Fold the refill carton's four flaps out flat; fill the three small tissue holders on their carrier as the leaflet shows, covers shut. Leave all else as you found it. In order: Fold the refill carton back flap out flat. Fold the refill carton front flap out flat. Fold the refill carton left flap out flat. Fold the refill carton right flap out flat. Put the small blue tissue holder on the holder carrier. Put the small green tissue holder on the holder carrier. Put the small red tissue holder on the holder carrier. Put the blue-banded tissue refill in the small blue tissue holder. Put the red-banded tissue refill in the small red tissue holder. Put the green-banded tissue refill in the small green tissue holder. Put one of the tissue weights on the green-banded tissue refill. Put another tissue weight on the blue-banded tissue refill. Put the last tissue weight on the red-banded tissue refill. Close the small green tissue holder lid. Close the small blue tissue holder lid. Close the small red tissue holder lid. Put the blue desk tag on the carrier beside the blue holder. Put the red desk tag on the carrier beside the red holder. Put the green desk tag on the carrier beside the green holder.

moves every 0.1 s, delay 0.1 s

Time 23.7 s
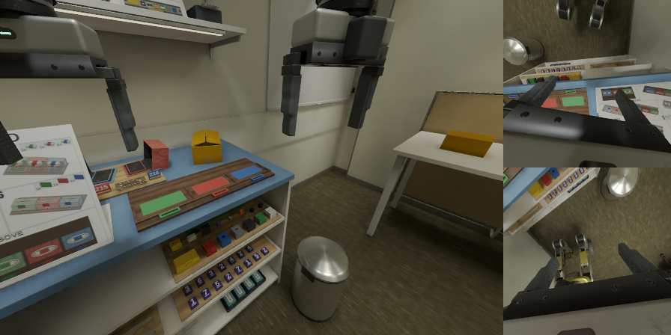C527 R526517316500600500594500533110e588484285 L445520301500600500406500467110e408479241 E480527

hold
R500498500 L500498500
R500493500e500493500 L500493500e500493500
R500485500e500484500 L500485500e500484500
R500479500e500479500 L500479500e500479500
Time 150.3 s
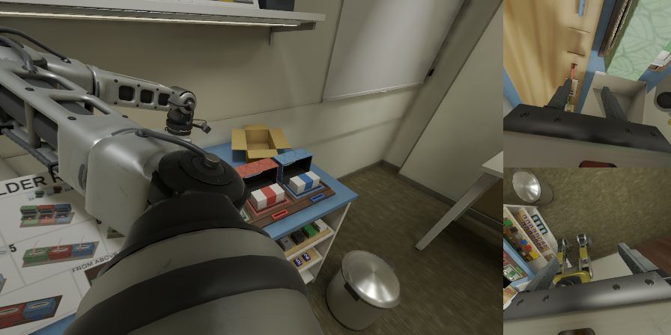C536 R587514199500600500531500405110e555481138 L434584366476596487547500412055e420508311 E572535

L464500504
L478501498500501500500e505484496
L485501496e523458506
L485500496e528457509
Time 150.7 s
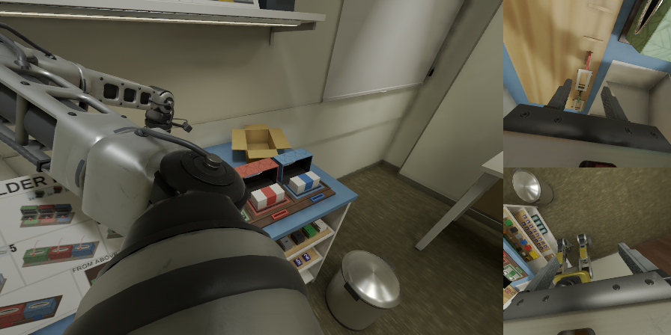C536 R587514199500600500531500405110e555481138 L423585367476596487546499411055e424500310 E572535

L484499496e520474506
L484500496e512485503
L480508492e510490504
L473521487e508495508
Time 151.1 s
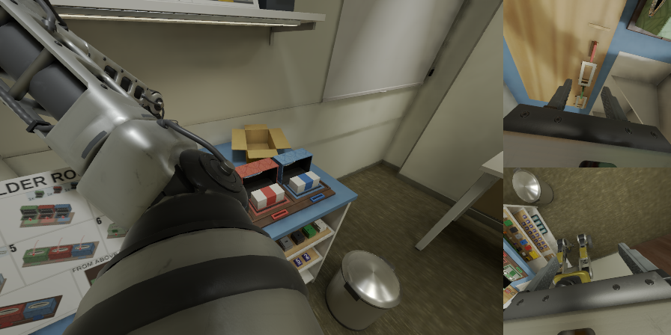C536 R587514199500600500531500405110e555481138 L415586364476596487546500411055e431491313 E572535

L473533484e508502515
L479542484e508508522
L488536488e504511518
L495517495
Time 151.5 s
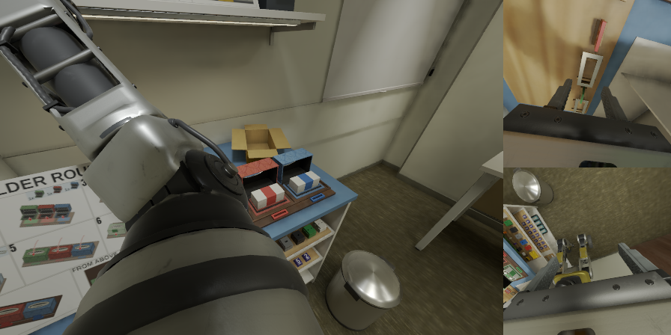C536 R587514199500600500531500405110e555481138 L406601358476596487546500411055e433494320 E572535

hold
hold
hold
L499518499500499501500
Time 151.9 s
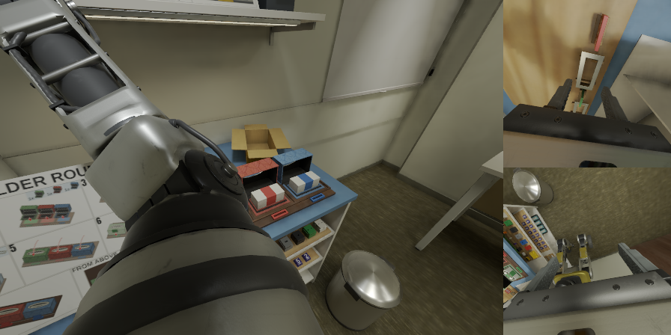C536 R587514199500600500531500405110e555481138 L405602358476596487546500411055e433494320 E572535

L498533499
L499530501
L499517501
L500508499
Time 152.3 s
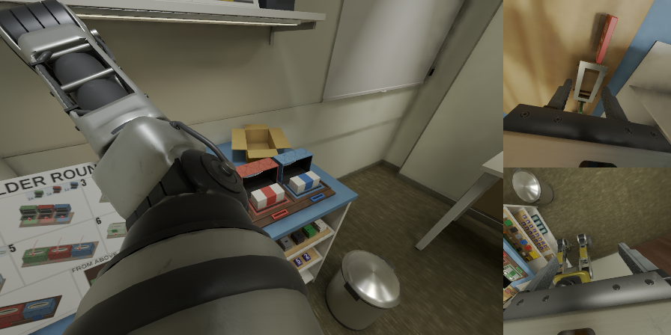C536 R587514199500600500531500405110e555481138 L405613358475596487547500412055e433501326 E572535

hold
hold
L500499500500500500481
hold
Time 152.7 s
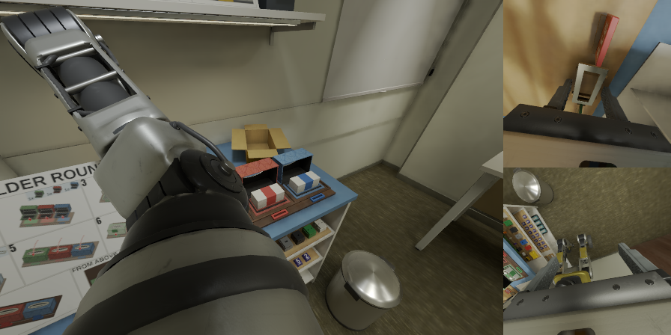C536 R587514199500600500531500405110e555481138 L405614358475596487547500412044e433502326 E572535

L500500500
hold
hold
L500500500500500500490
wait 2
L500478500
L503458501
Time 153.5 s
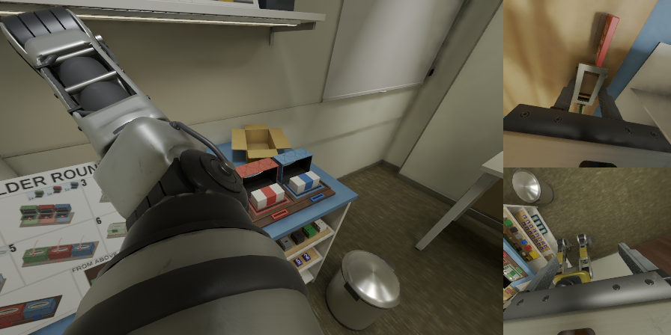C536 R587514199500600500531500405110e555481138 L405611358475596487547500412043e433499324 E572535

L517455506
L533464513
L540468516
L541469516e515482497
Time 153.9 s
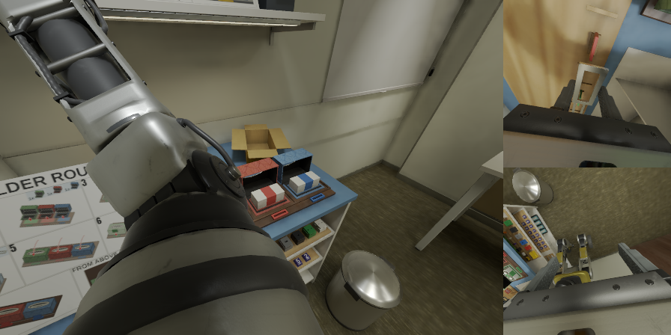C536 R587514199500600500531500405110e555481138 L417593362475596487547500412043e440488321 E572535

L542471516
L544475516
L547480516
L548483516
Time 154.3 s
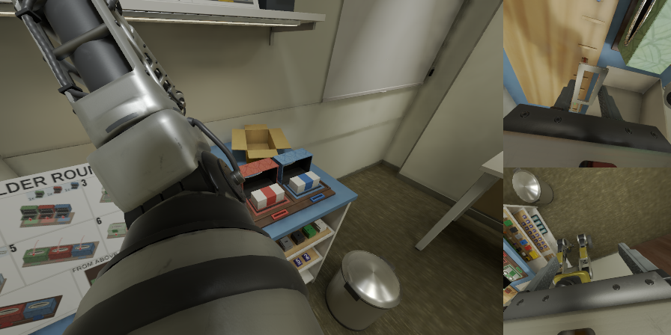C536 R587514199500600500531500405110e555481138 L436582369475596487547500412043e447482322 E572535

L549488515
L551493514
L552498513
L552500513
